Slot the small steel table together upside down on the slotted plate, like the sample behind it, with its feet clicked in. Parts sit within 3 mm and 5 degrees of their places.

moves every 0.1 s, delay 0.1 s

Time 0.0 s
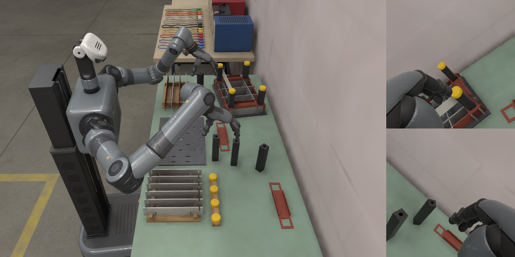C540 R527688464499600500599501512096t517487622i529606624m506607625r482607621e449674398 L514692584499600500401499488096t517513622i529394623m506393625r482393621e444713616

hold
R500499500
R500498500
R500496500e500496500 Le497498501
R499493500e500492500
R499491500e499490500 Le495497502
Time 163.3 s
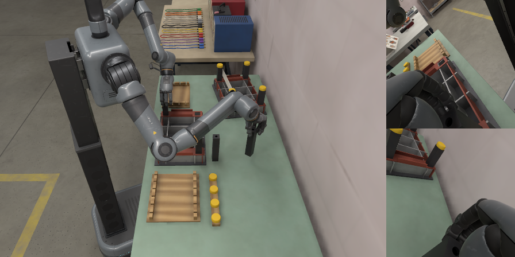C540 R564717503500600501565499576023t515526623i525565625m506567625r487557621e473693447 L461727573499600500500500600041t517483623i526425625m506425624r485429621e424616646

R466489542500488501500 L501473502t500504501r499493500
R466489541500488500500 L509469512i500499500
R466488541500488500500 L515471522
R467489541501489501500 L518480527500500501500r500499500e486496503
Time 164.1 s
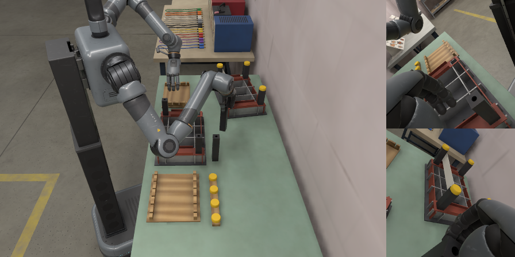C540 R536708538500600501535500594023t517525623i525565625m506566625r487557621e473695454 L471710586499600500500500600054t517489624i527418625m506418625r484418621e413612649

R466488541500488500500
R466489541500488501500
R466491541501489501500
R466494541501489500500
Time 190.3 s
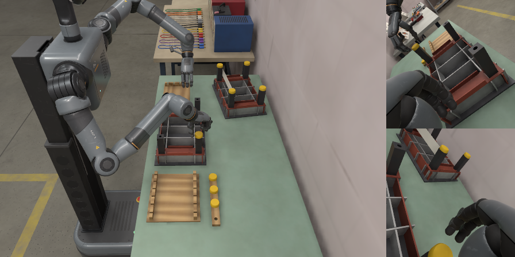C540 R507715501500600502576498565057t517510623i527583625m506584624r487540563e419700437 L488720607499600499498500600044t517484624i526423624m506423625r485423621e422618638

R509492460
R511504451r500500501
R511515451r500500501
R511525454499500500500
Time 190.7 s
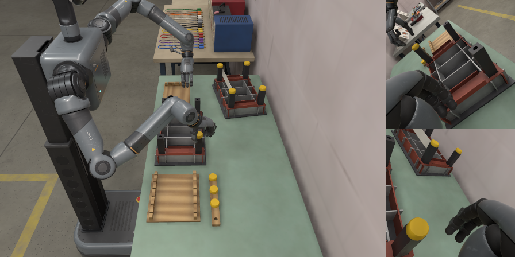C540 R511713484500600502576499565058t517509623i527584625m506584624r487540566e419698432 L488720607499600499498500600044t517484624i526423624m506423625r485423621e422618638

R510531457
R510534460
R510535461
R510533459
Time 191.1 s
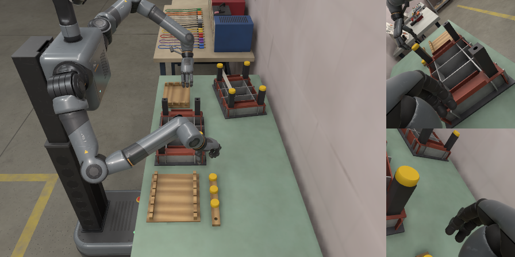C540 R515727466499600502576499565058t517509623i527584625m506584624r487540567e414696426 L488720607499600499498500600044t517484624i526423624m506423625r485423621e422618638

R510531457
R510529457
R510527459
R508523465
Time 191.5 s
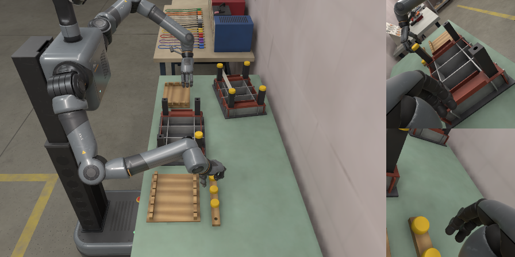C540 R520740448499600502576499565058t517509623i527584625m506584624r487540567e414694422 L488720607499600500498500600044t517484624i526423624m506423625r485423621e422618638

R507519472
R505514478
R504510483
R502506491
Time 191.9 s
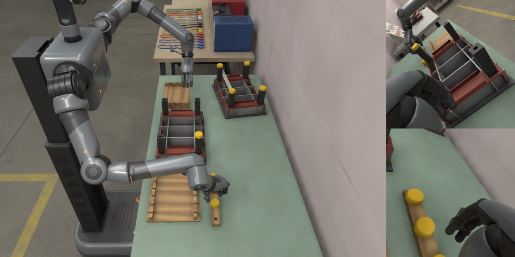C540 R523748437499600502576499565058t517509623i527584625m506584624r487540567e418692421 L488720607499600500498500600044t517484624i526423624m506423625r485423621e422618638

R500502497
hold
hold
R500507500499500500500t500503500i500497500m500497500
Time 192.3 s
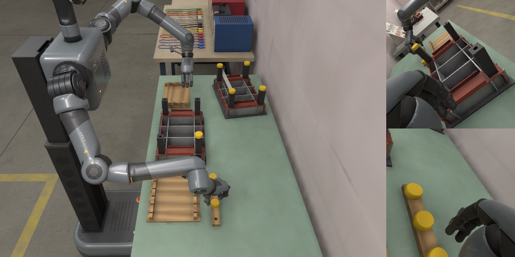C540 R523749435500600501576499565058t517509623i527584625m506584624r487540567e418692421 L488720607499600500498500600044t517484624i526423624m506423625r485423621e422618638

R500514500t500506500i500495500m500495500
R500516500m500495500
R500513500t500505500i500495500m500495500
R500509500t500504500i500495500m500495500
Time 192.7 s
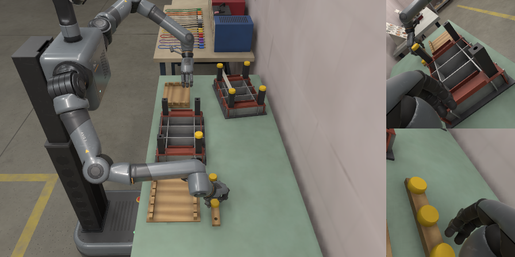C540 R523754435499600501576500565049t517514623i527580625m506580625r487540567e419692422 L488720607499600500498500600044t517484624i526423624m506423625r485423621e422618638

R500505500t500504500i500495500m500495500
R499503500t500504500i500495500m500495500
Rt500504500i500495500m500495500
R499501500t500504500i500495500m500495500
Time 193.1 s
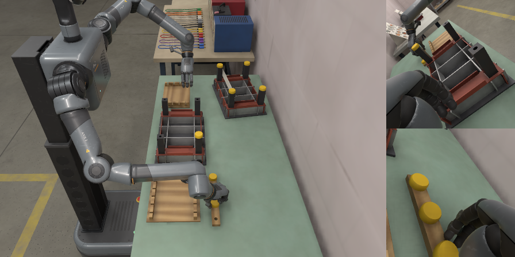C540 R523756435500600501576500565038t517519624i526574625m506573625r487540567e419693423 L488720607499600500498500600044t517484624i526423624m506423625r485423621e422618638

Rt500504500i499494500m500495500
Rt500499500i499494500m500499500
Rt500501500i500499500m500499500
Rt501516497i499493498m500493498r500500499
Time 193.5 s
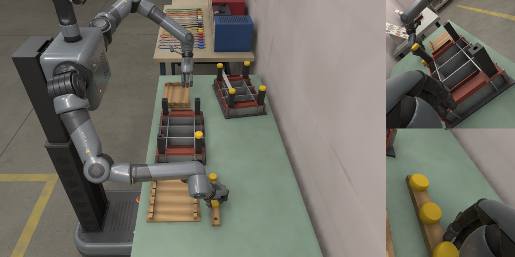C540 R523756435500600501576500565034t517519624i526569625m506569625r487540567e419693423 L488720607499600500498500600044t517484624i526423624m506423625r485423621e422618638

Rt503532490i499486495m500486494r500500497
Rt505541484i498479493m500480491
Rt505539484r500500497
R500499500t505539484i498479493m500480491r500500497
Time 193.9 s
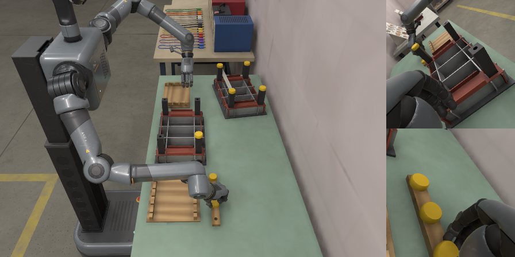C540 R523756435500600501576500565029t517523623i526569624m506568624r487540564e419693423 L488720607499600500498500600044t517484624i526423624m506423625r485423621e422618638

R500493500r500500497
R500484500r500500497
R497474503500498500500
R493469508500496500500r500501497
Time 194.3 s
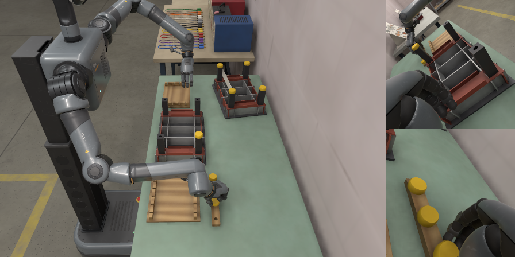C540 R523752435500600501576500565028t516524623i526569624m506569624r487540560e419692422 L488720607499600500498500600044t517484624i526423624m506423625r485423621e422618638

R483469519500491500500
R473472530500487500500
R467475536500484500500r500501499e480503495
R465477538500482501500
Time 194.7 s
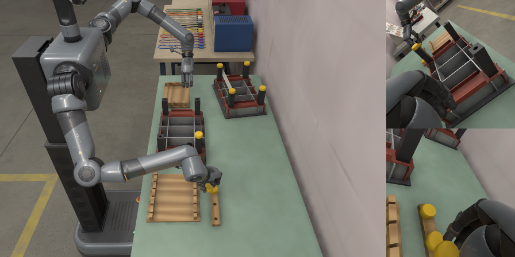C540 R516741443500600500568500573028t516524623i526569624m506569624r487541558e413692418 L488720607499600500498500600044t517484624i526423624m506423625r485423621e422618638

R465477539501482501500 L500500500
R465477539501482501500
R465477539500482501500
R465477539500482501500
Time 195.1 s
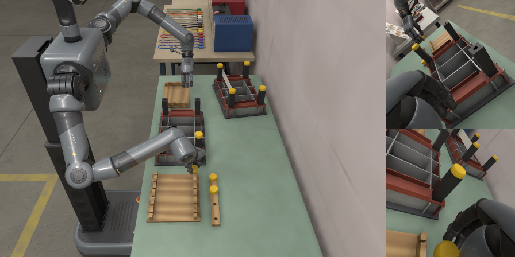C540 R499729461500600500544500590028t516524623i526569624m506569624r487542557e406692416 L488720607499600499498500600044t517484624i526423624m506423625r485423621e422618638

R465477539501483501500
R465477539501483501500
R465477539500482501500
R466478540500482501500e507502504
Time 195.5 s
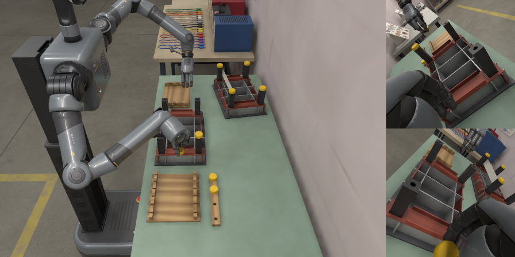C540 R484719477500600500520500598028t516524623i526569624m506569624r487542557e404691415 L488720607499600500498500600044t517484624i526423624m506423625r485423621e422618638

R466479540501482501500
R465482540501482501500
R468490536500484501500
R474499530500487500500
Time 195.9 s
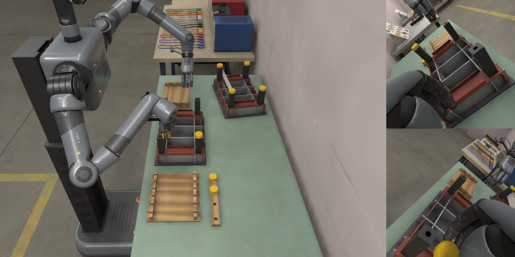C540 R469711494500600500494500600028t516524623i526569624m506569624r487542557e408692416 L488720607499600500498500600044t517484624i526423624m506423625r485423621e422618638

R483508519501491500500
R491512510501495501500
R496509503
hold
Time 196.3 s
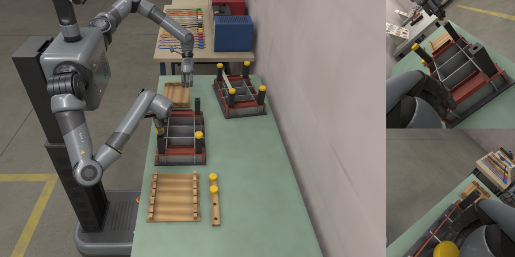C540 R463714501499600500482500598028t516524623i526569624m506569624r487542557e410693418 L488720607499600500498500600044t517484624i526423624m506423625r485423621e422618638

hold
hold
R501503500501500499500
R501506499
R500506498501500500500
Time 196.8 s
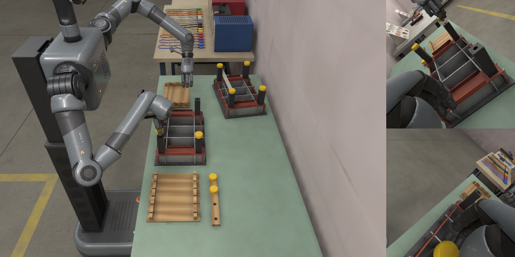C540 R463714501500600500482499598028t516524623i526569624m506569624r487542557e409693418 L488720607499600500498500600044t517484624i526423624m506423625r485423621e422618638

R499505499
R500504500
R500503500
R500503500
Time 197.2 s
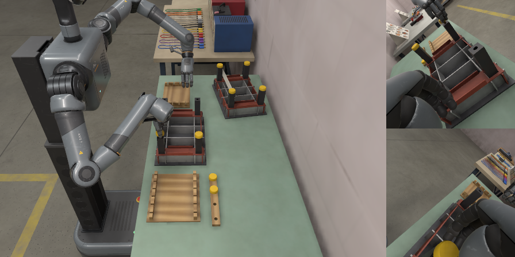C540 R463717501500600502482498598028t516524623i526569624m506569624r487542557e408693418 L488720607499600500498500600044t517484624i526423624m506423625r485423621e422618638

R500504500
R500504500
R499504500t507539484r500501499
hold
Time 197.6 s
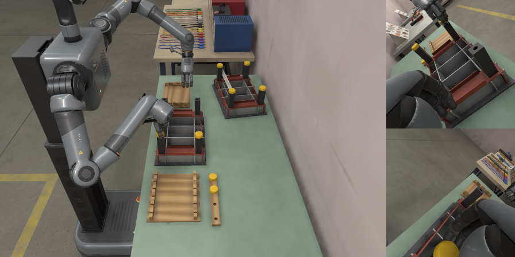C540 R463719501500600502482498598028t516524623i526569624m506569624r487542557e408693418 L488720607499600500498500600044t517484624i526423624m506423625r485423621e422618638

R500501500
hold
hold
R500502500
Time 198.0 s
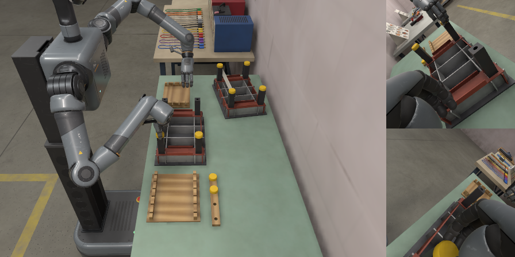C540 R463719501500600502482498598028t518524623i526569624m506568624r486543556e407693418 L488720607499600500498500600044t517484624i526423624m506423625r485423621e422618638

R500504500
R500506501
R500506500
R500507500
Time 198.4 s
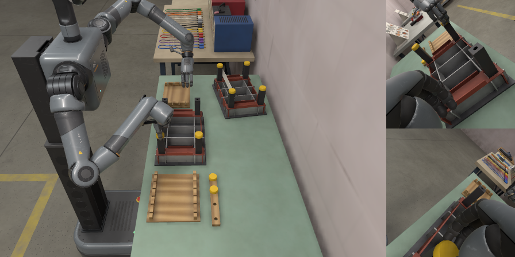C540 R463720501500600502482498598028t518524623i526569624m506568624r486543556e407693418 L488720607499600500498500600044t517484624i526423624m506423625r485423621e422618638

R500508500
R500506500e496503503
R500503500t504539483m500481492
R500502500
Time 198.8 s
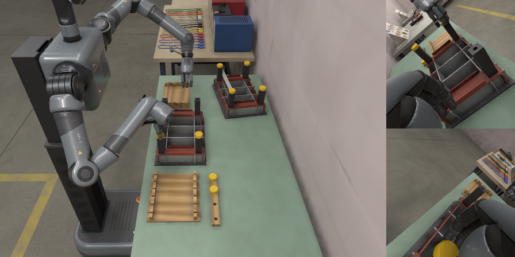C540 R463720501500600502482499598028t518523623i526569624m506568624r486543556e407694419 L487720607499600500498500600044t517484624i526423624m506423625r485423621e422618637

R500502500500500500500
hold
hold
Rt502521495i499489498m500490497
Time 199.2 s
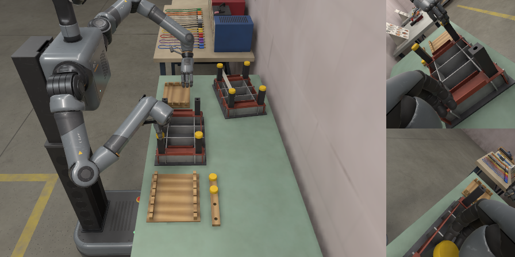C540 R463720501500600501482499598028t517524623i526569624m506568624r486543556e407694419 L488720607499600500498500600044t517484624i526423624m506423625r485423621e422618637

R501501501500500500500t501500500i500499500m500499500
Rt500499500i500501500m500501500
R500501500t500499500i500502500m500502500
Rt500499500i500502500m500502500
R500500500t500499500i500502500m500503500
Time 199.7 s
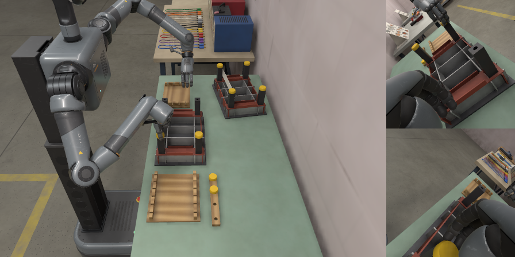C540 R463720501500600501482499598034t517520623i526571625m506570624r486543556e407694419 L488720607499600500498500600044t517484624i526423624m506423625r485423621e422618638

R500496500t500493500i501508500m500508500r500498504
R500491500t499488500i501513500m500513500r500497506
R502483498500501500500t499490500i501510500m500510500r500498507
R506477495500503500500t500495500r500499506
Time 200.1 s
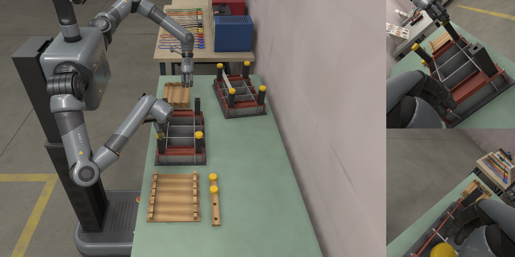C540 R463718501500600501483499598053t517512624i527581625m506581625r487541561e407694419 L488720607499600500498500600044t517484624i526423624m506423625r485423621e422618638

R517481486500509500500t500499500r500500504
R528491476500514500500
R534502471500517500500r500500501
R536510470500518500500r500500501e496501499
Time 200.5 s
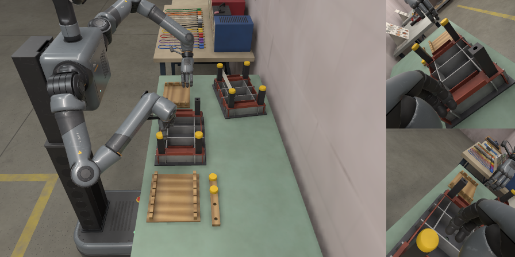C540 R470711495501600501495499600058t517509623i527584625m506584625r487540566e409692417 L488720607499600499498501600044t517484624i526423624m506423625r485423621e422618638

R536518471500518500500e495503502
R535523472499518500500
R534528473499517500500
R532532473500516499500
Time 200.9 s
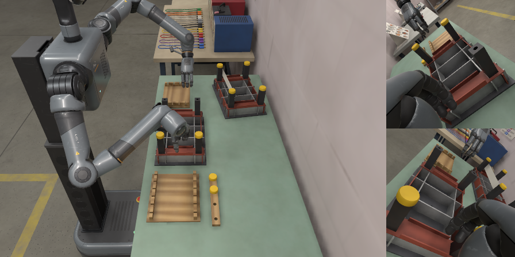C540 R487720482500600501524499597058t517509624i527584625m506584625r487540567e408693417 L488720607499600500498500600044t517484624i526423624m506423625r485423621e422618638

R533532473500516499500
R534530472500517499500
R535527472500518499500
R535526472499518499500
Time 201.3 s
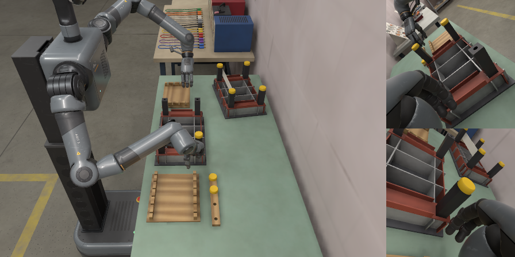C540 R502733470500600502547499588058t517509624i527584625m506584625r487540567e408694419 L488720607499600500498500600044t517484624i526423624m506423625r485423621e422618638

R534526473499517499500
R533524474500516499500
R528520477500514499500
R523516482499512499500
